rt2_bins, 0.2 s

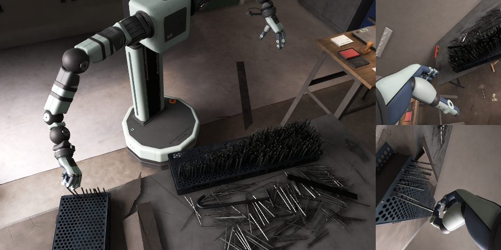R 342 -772 171, 27 -70 -66, 96 27 10, 0, tips 15 32 91, 16 44 92, 6 37 57, -8 35 51. L 504 220 409, 0 0 -100, -100 0 0, 81, tips 13 10 103, 18 -89 104, 3 -89 105, -11 -90 102. Base. Camera 987 -880 1161, -42 49 -76, 73 68 4

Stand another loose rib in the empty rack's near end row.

0 128 129 128 127 129 128 255 128 128 128 128 128 128 128 128 128 128 128 128 128 128 128 128 128 128 0 128 128 128 128 128 128 128 128 128 128 128 128 128 128 128
